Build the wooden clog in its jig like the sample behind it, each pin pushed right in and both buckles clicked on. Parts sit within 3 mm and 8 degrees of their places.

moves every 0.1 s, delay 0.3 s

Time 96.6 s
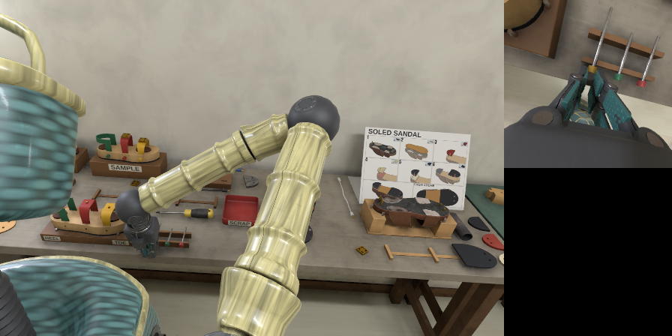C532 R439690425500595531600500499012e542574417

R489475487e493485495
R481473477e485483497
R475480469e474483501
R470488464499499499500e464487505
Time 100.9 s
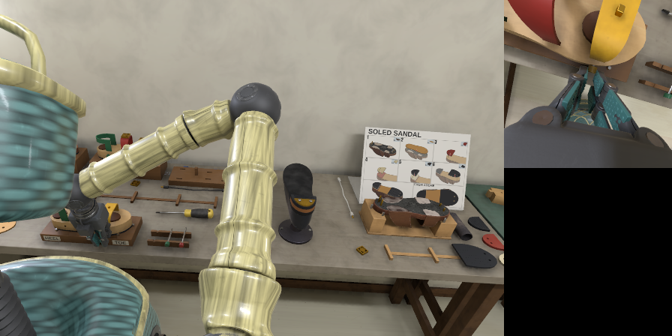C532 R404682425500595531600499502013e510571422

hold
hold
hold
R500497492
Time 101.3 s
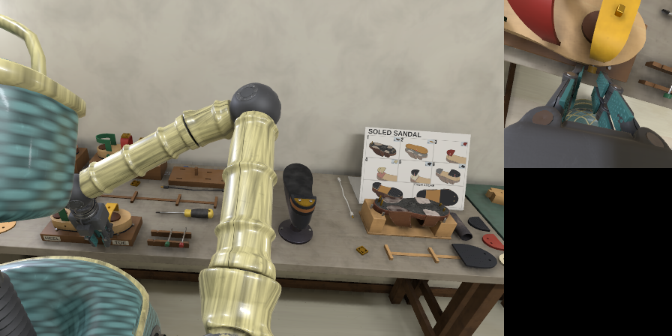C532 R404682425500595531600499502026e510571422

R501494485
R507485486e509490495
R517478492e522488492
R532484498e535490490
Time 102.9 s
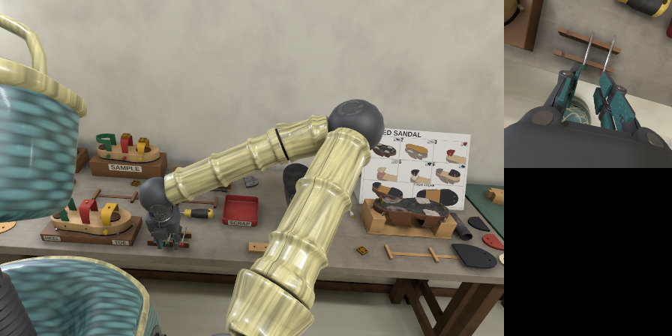C532 R459681425499595532600501501034e565571405

Re500501500
hold
hold
hold
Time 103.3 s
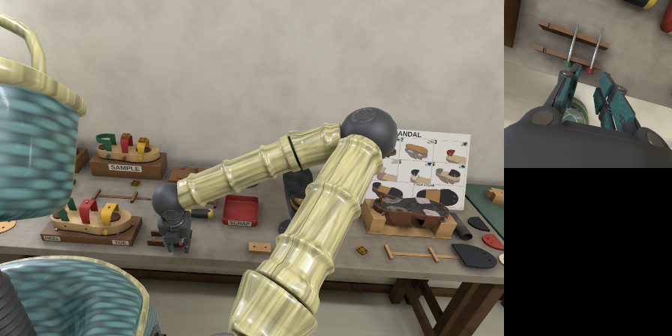C532 R461683425499595532600501501034e569573404

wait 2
R500504498499501499492
R500509497
R500512498
R500513499
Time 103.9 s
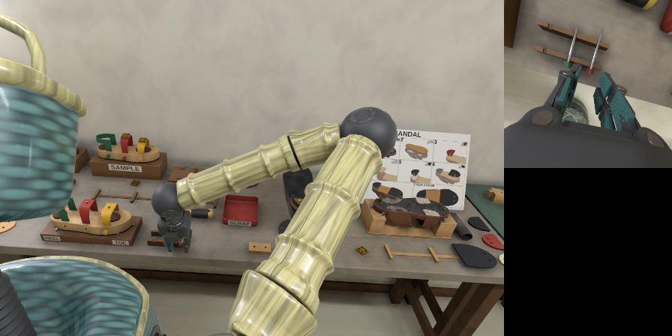C532 R462683425500595531600500500032e568573404

R500512499e499509506
R499509500e499509505
hold
R500501499
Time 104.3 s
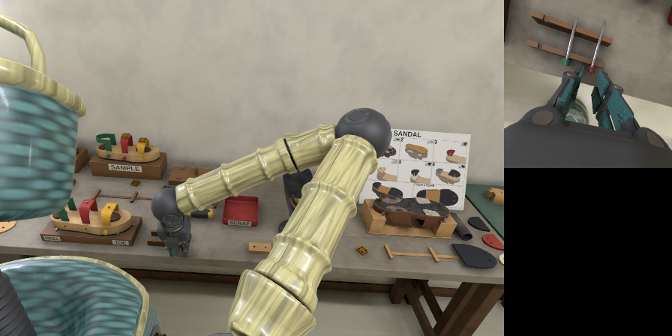C532 R462688424501595531600499500026e567576407

R500500499500501500474
hold
hold
hold
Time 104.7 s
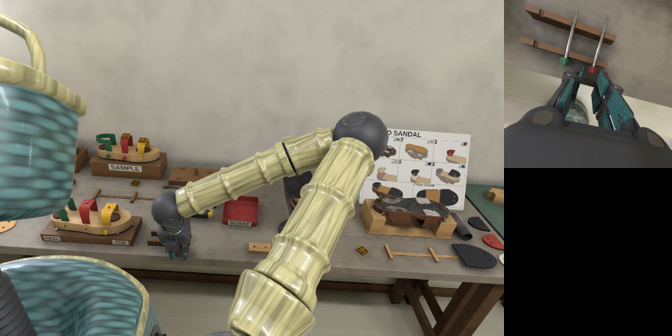C532 R461690424501595531600499500026e567577407

hold
hold
R499491500
R496482498
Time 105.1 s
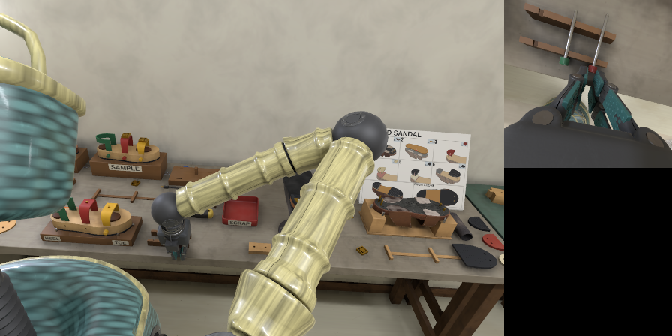C532 R461690424501595531600499499012e566577407

R488473494e494484496
R478469490
R466478485499499500500
R457489482e457486517
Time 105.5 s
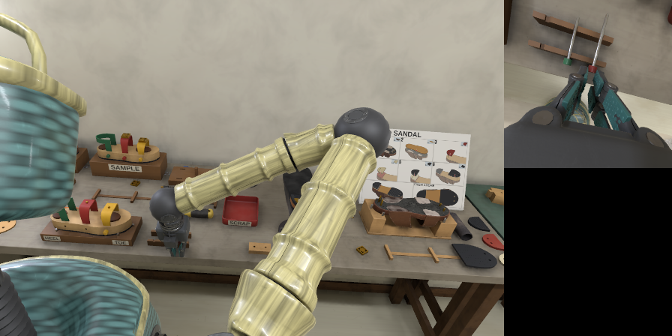C532 R459683423501595531600500499012e566573406

R453494480e451491520
R454496479e448492518
R454499478e448494517
R453503479e446498517
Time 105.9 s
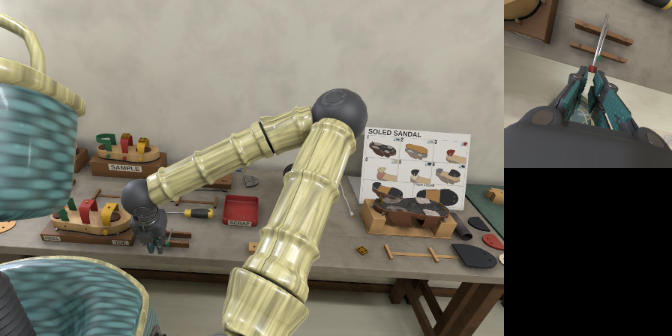C532 R440676414501595530600499500012e547565411

R454509481e445503516
R455513483e445506515
R454512487500499501500e446508512
R452508492e448508509
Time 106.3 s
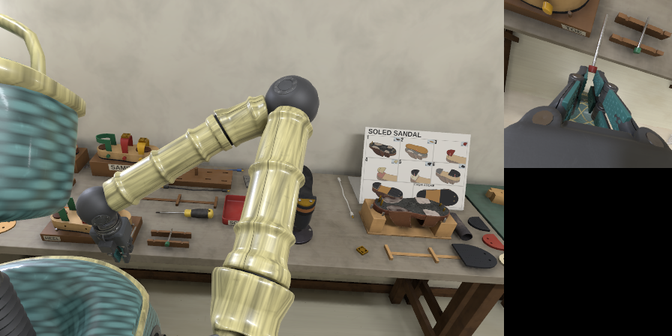C532 R422678405501595530600499500012e522564417

R452504497e453508506
R454501500e458507503
R463500504e468506501
R472499508e479505501
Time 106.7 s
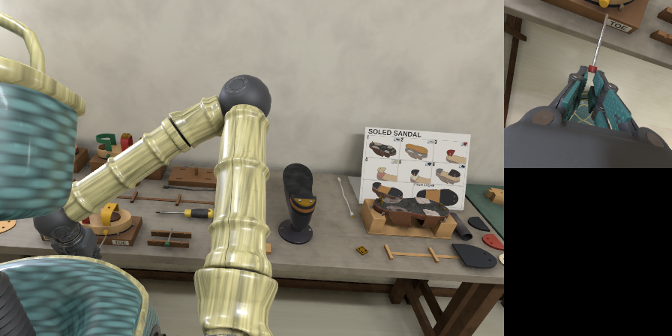C532 R401682400501595530600499500012e499567421

R485499511e491504501
R495500512e500503501
R499500508
hold
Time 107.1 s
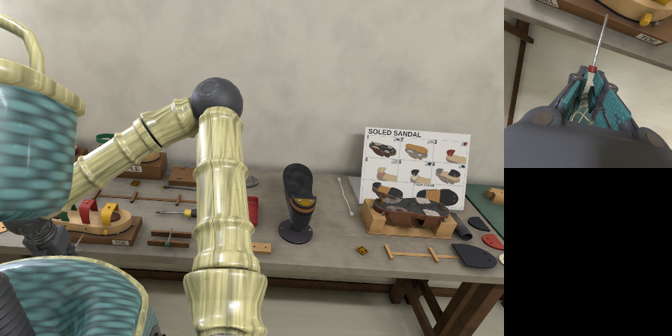C532 R388682404501595530600499500012e488569421

hold
hold
hold
hold
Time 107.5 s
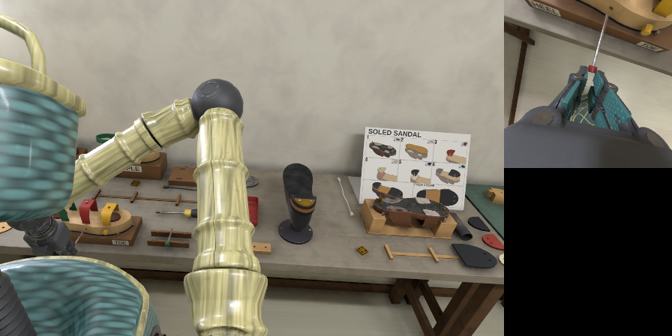C532 R388682405500595530600500501012e489570421

hold
R500500503500501500500
R501501505
R501501506500501500500
R500500507
R500500507
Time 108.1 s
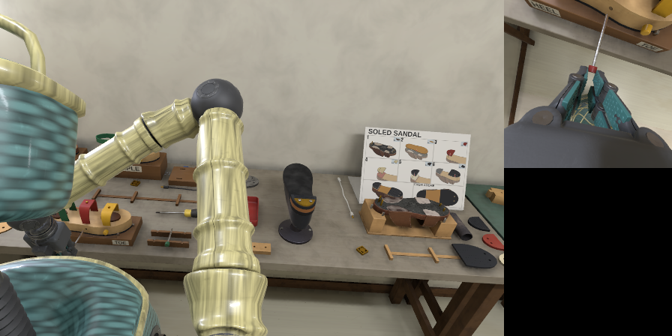C532 R388682406500595530600500500012e489570421

R500500507
R500500508
R501499511e504504502
R501500515e506505503
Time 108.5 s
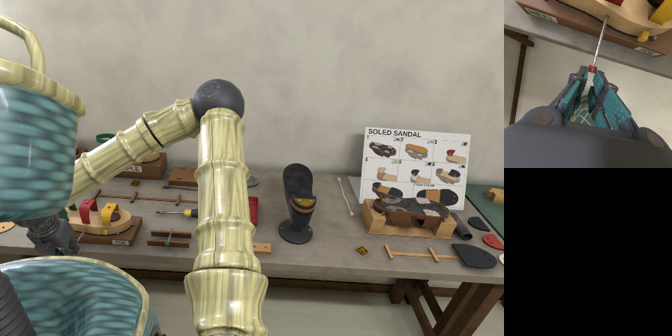C532 R388682409501595530600500499012e490570421

R501500520e505504502
R501500522e506504502
R501500521e506505502
R501500518e504505502
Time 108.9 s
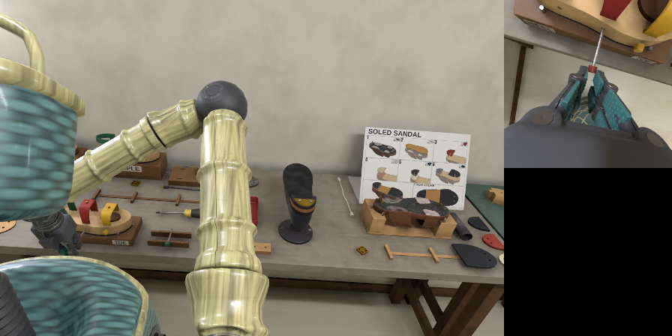C532 R388682414501595530600500499012e492572422

R500500514
R500499511
R500499508
R500500504
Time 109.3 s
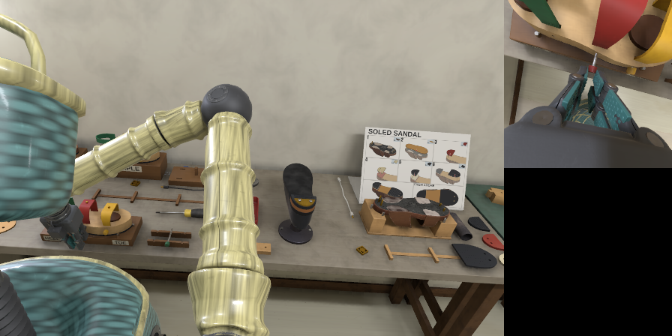C532 R388682424501595530600500499012e494573423

hold
hold
hold
hold
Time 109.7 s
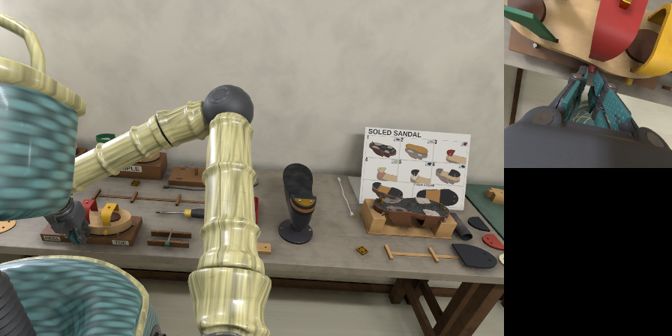C532 R388682426501595530600500499012e495574423

R500499500500500500513
hold
R500500500
hold
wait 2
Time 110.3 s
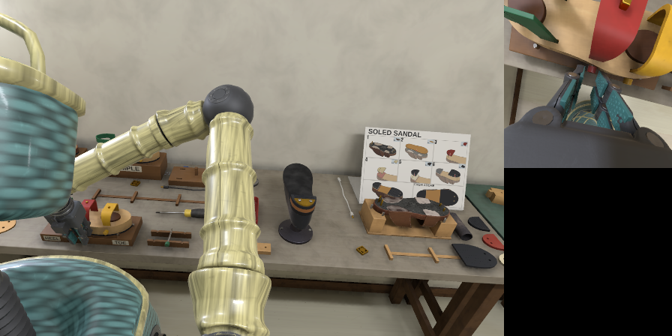C532 R388682426501595530600500499025e495573423

R500497491
R501493484500500500504e500494497
R510484486e512491496
R522478493e525486494
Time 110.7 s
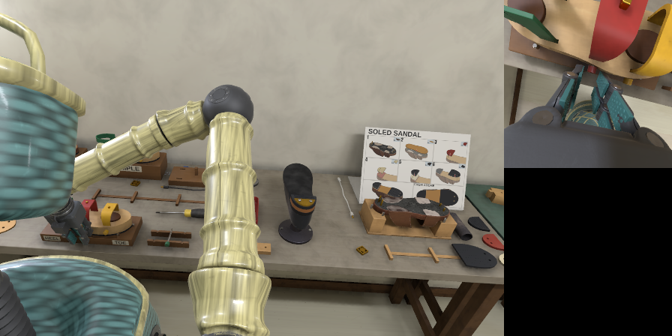C532 R388681424500595530600500499026e495573423

R537482499500500500500e539486493
R548492501500500500508e548491492
R553497502e552495491
R553497502500499499500e553496489
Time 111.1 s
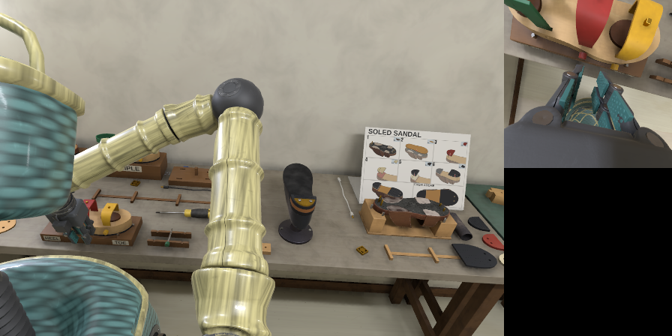C532 R398674421500595531600500499027e505567421

R552498501e552499488
R552502501e552502487
R551508502500500500500e550504486
R549515502e547509487
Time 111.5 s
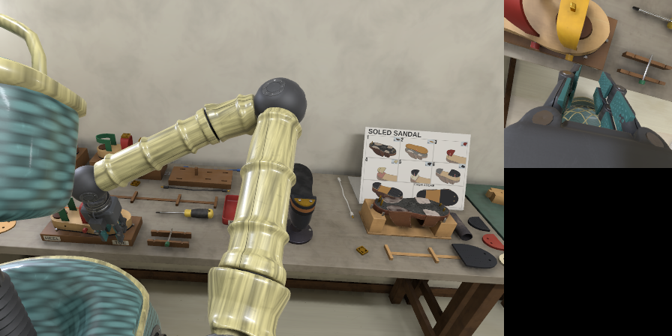C532 R424673423500595531600500500034e529566417

R542517502e539512489
R535517501e532512491
R525513501501500499500e523510494
R516508500e514506496
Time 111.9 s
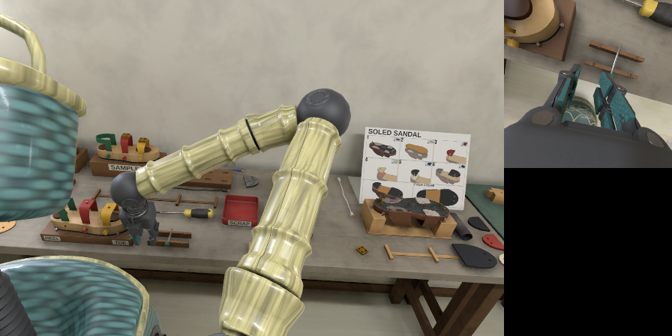C532 R444680425499595531600500501034e550570412

R508504500e506501497
hold
hold
hold
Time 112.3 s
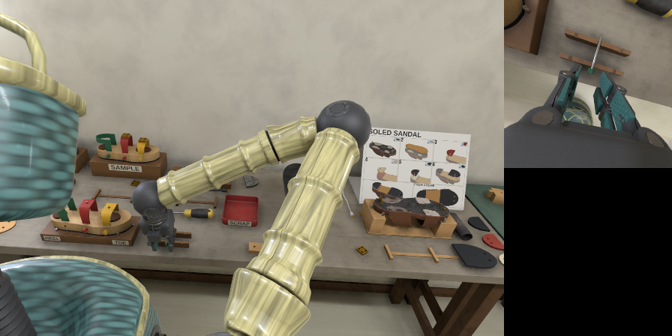C532 R451683425500595532600500501034e558573410

hold
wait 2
R499505499499500500492
R499510498
R500512498
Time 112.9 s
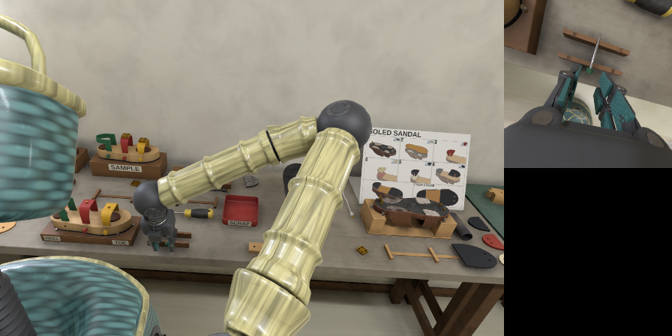C532 R451683425500595532600500501034e557573410

R500513498500501500500
R499511499
R499509500e500509505
Re502507503
